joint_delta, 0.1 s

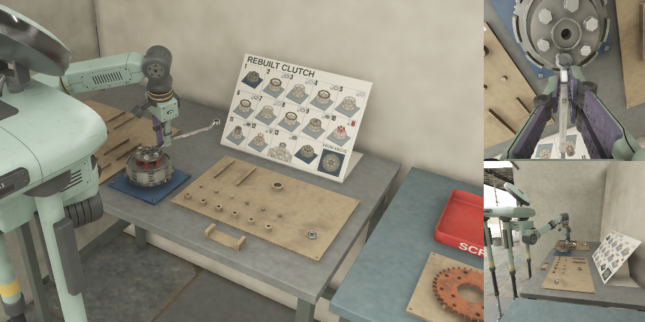R joints -75 106 61 123 70 103 142, 599 77 120, 14 10 -98, 26 96 13, 10. Torso joints 584. Base. Camera -301 -855 856, 68 50 -53, 61 -79 3

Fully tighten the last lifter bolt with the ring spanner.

R487507501506490477558490 T501 B500500500
